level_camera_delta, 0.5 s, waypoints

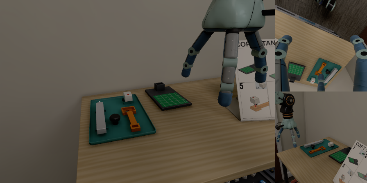R 156 113 307, 0 100 0, -99 0 -15, 142, tips 0 -82 147, 71 41 147, -71 41 147. Base. Camera 355, -2 39 92, 100 4 0

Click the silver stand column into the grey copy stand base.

R500500500 B606573552
